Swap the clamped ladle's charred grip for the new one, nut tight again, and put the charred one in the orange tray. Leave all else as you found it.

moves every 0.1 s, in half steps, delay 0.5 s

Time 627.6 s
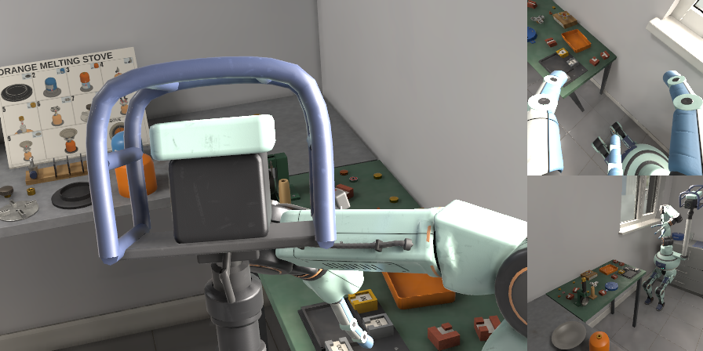C526 R519674513555565552556517419142t500418647i571541647m429541647e557624433

hold
B501501500
B503503500
B506507500
B509511500
B513514500
B516517500
B518520500
B520523500
B523526501
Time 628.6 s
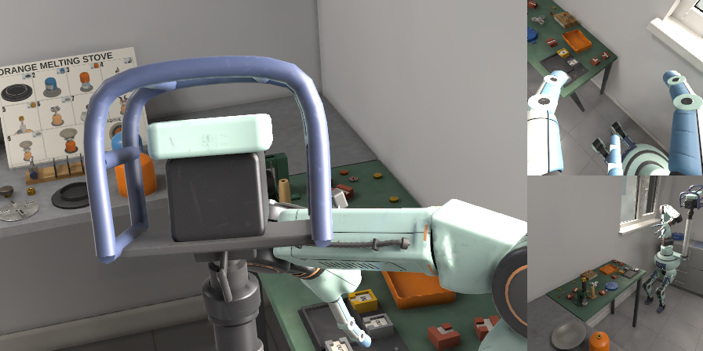C526 R518674514555565552556517419142t500418647i571541647m429541647e555624434

B525528501
B528530500
B530532500
B530534500
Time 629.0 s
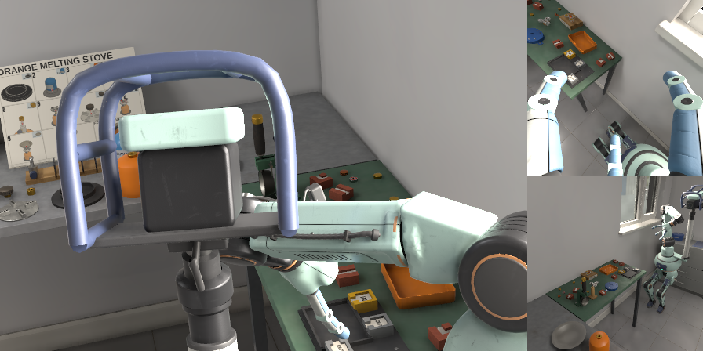C526 R509674521555565552556517419142t500418647i571541647m429541647e545624442

B531536500
B533537501
B534538501
B535539500
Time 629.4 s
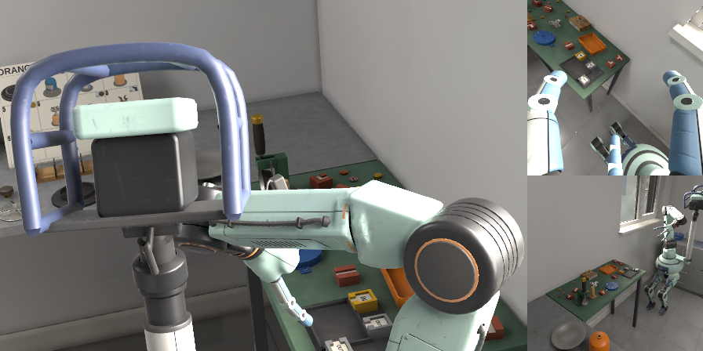C526 R497674530555565553556517419142t500418647i571541647m429541647e535624450

B535538500
B535538500
B535538501
B534538501
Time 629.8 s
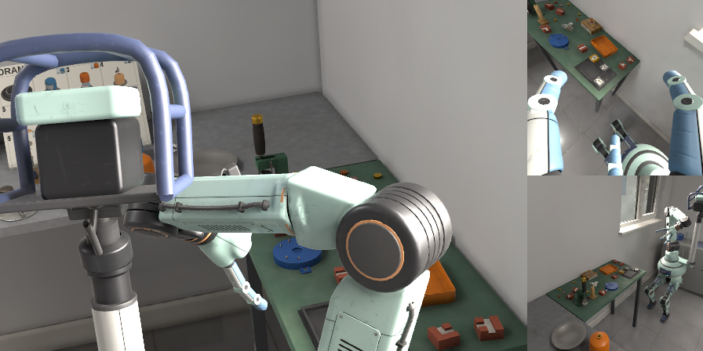C526 R480674542555565553557517419142t500418647i571541647m429541647e518624463

B532537500
B532536500
B531534500
B529532500
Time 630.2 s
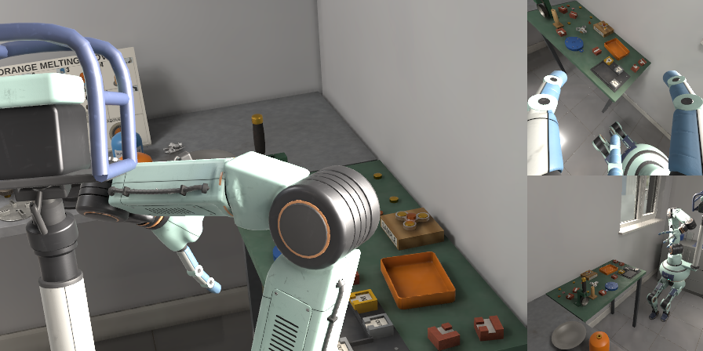C526 R462674556555565553557517419142t500418647i571541647m429541647e500624477

B526529500
B524527501
B523525501
B521523500
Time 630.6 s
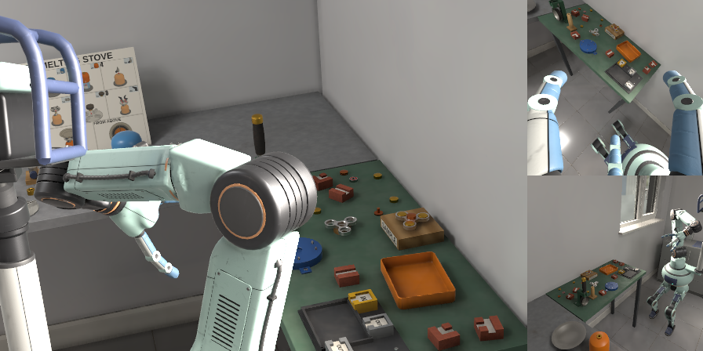C526 R442674571555565553557517419142t500418647i571541647m429541647e478624493

B518520500
B515517500
B512513500
B509510500
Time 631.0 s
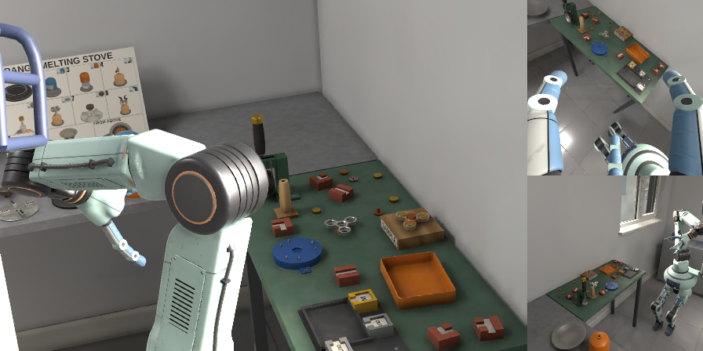C526 R428674581555565553557517420142t500418647i571541647m429541647e466624503

B505506500
B502503500
B503502499
B507503496
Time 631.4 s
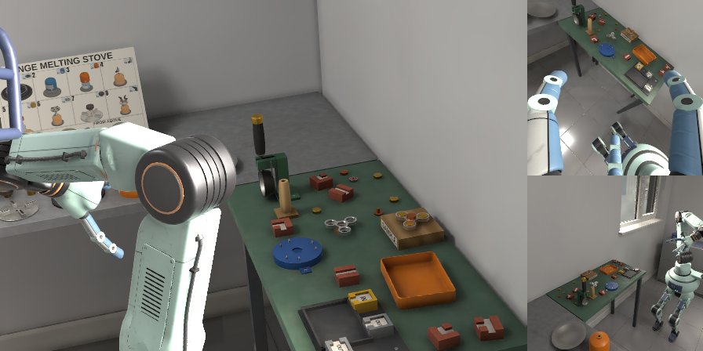C526 R419674588555565553557517420142t500418647i571541647m429541647e457624509

B514506492
B521510488
B528513484
B534516481
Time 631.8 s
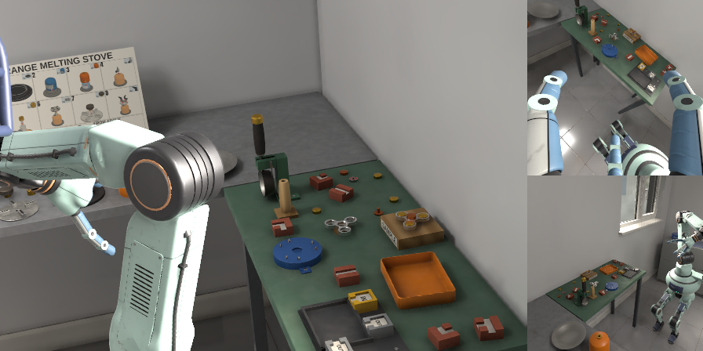C526 R417674590555565553557517420142t500418647i571541647m429541647e455624510

B540518478
B545520475
B550522472
B554524470
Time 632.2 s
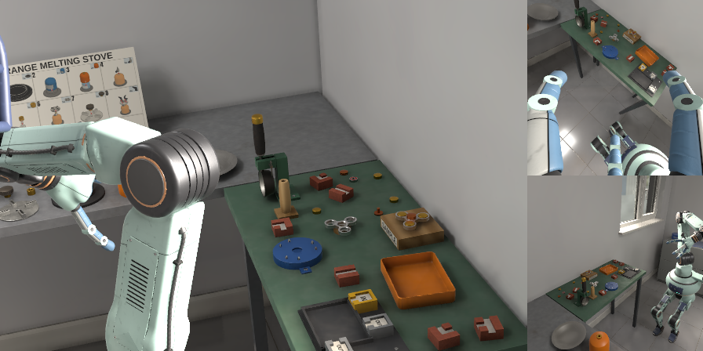C526 R416674595556565552555517418142t500418647i571541647m429541647e452624515

B557525468
B559526466
B562527464
B564528464
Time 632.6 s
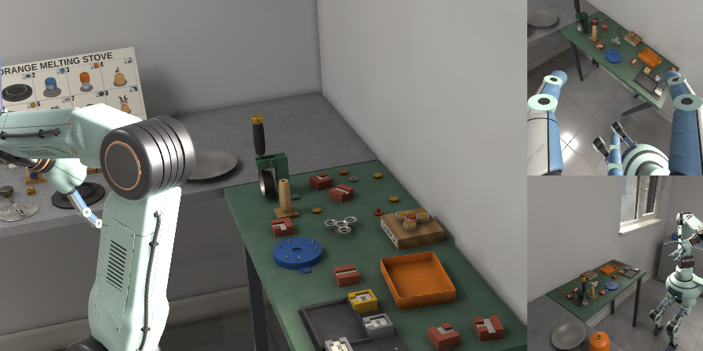C526 R411674615560565547549517414142t500418647i571541647m429541647e440624535

B565528463
B565528463
B565528463
B563528465
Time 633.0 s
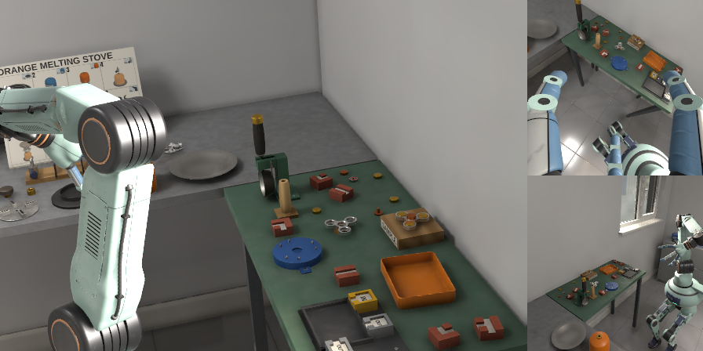C526 R408674637564565542541517410142t500418647i571541647m429541647e431624552

B562527465
B559526467
B556524468
B552523471
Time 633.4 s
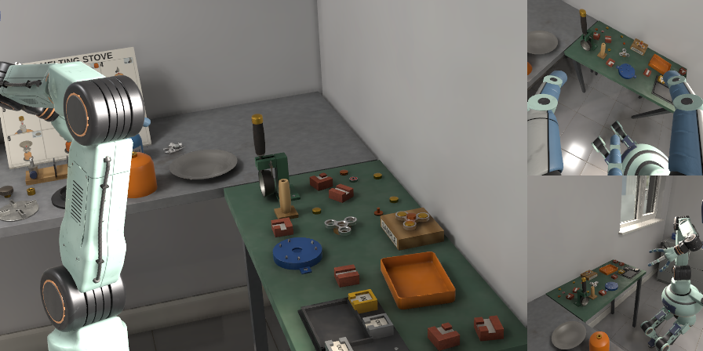C526 R407674666568565534531517406142t500418647i571541647m429541647e420624579

B547521473
B542519476
B536516479
B531514483
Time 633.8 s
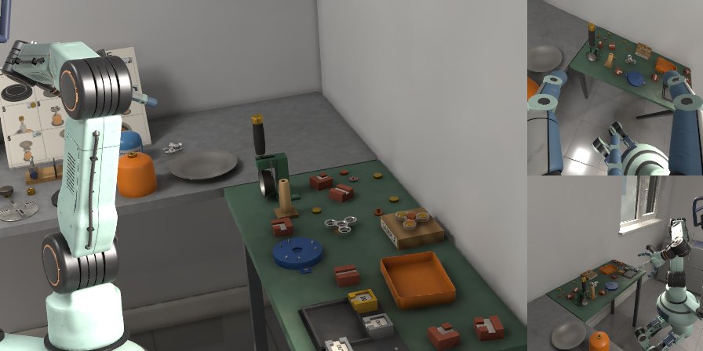C526 R409674694572565527520517404142t500418647i571541647m429541647e413624606

B525512486
B518509490
B511505493
B505502497
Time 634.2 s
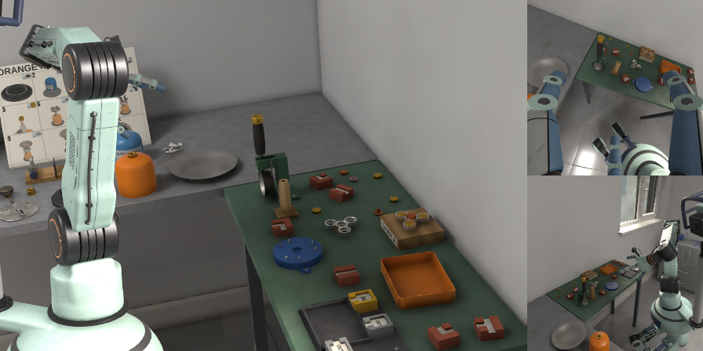C526 R413674716574565521512517402142t500418647i571541647m429541647e409624627

hold
hold
hold
hold
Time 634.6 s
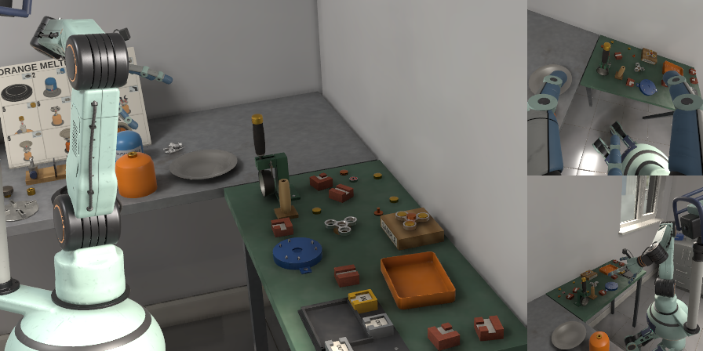C526 R415674727574565517508517402142t500418647i571541647m429541647e408624639

R501502503503506503500t500504500i496498500m504498500
R503502503508514507500t500512500i490494500m510494500
R506504506516526510500i490494500m510494500
R508508507523538514500t500510499i491495499m509495499
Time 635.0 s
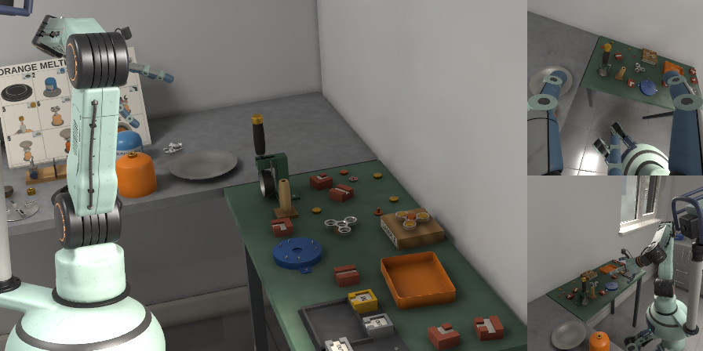C526 R416674728574565517507517402142t500418647i571541647m429541647e408624640

R507510509524544515500t500507500i491495500m509495500
R509508512524546515500t500505500i490495500m510495500
R511510512524548515500t500505500i490494500m510494500
R511510512525550513500t500506500i490494500m510494500
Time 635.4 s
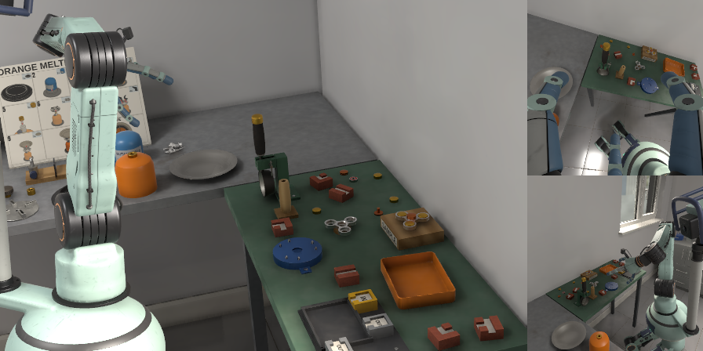C526 R416674728574566515502520402137t500423647i566538647m434538647e407624641

R511510512526550511500t500508500i490494500m510494500
R512510513526550511500t500508500i490494500m510494500
R514510514525552509500t500508500i490494500m510494500
R516510516525552509500t500508500i490494500m510494500
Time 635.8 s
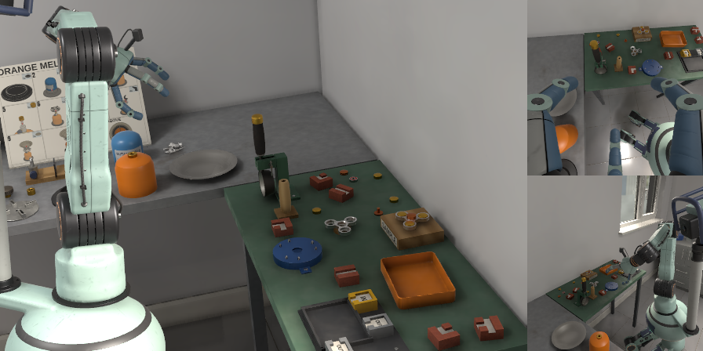C526 R418677730568573503464537414108t500435647i553531647m447531647e400622646

R516510516523552508500t500509500i490494500m510494500
R517510517523554506500t500510500i495497500m505497500
R519510517523554506500t500512500i496498500m504498500
R521510518524554504500t500512500
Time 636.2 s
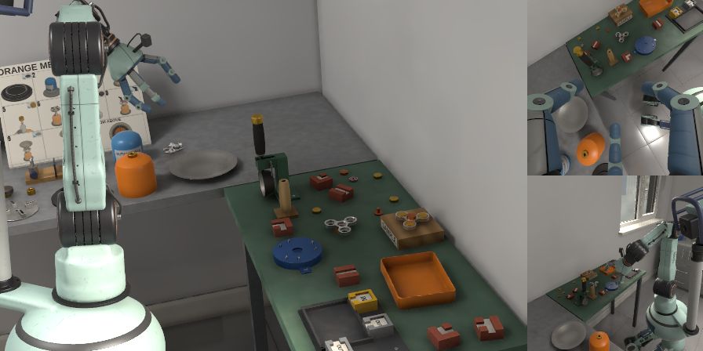C526 R420679733561579494436545438087t500443647i542524647m458524647e397621651

R521510518522554504500t500504499i492496498m508496498
R524510517522556504500t500512496i481489493m519489493
R526510517522556504500t500505499i494497498m506497498
R528510518520556503500t500501501i506503502m494503502
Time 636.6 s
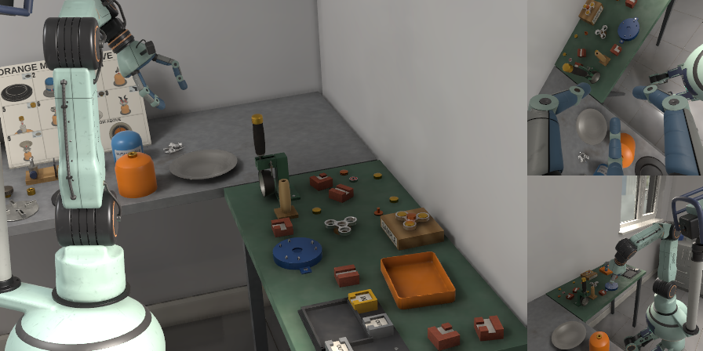C526 R424681736552584485415548478063t500454647i532518647m468518647e394620659

R529510519521556501500
R531510519521556501500
R534508518519556500500
R536508517518558502500
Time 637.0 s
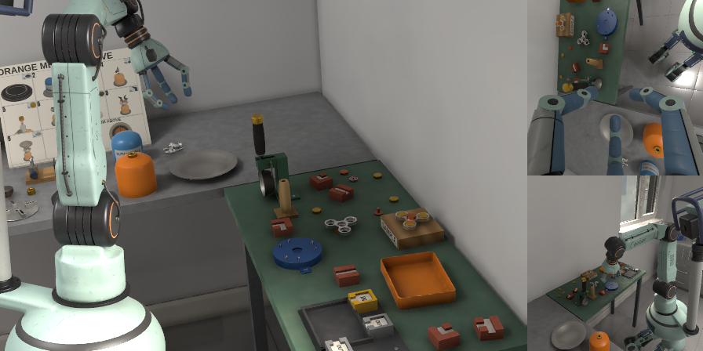C526 R429684740540589480415544529036t500468645i520512644m480512644e393621668

R536510517518558502500
R539510516519558500500
R542508515517558500500
R544508513516560502500
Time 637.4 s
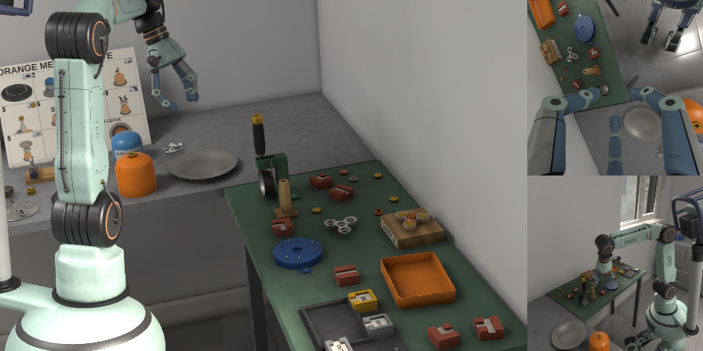C526 R434686744530593479432537564050t500466646i528516647m472516647e394622673

R548508515516560502500
R549508513515558501500
R551506512515560501500
R554506508516560502500
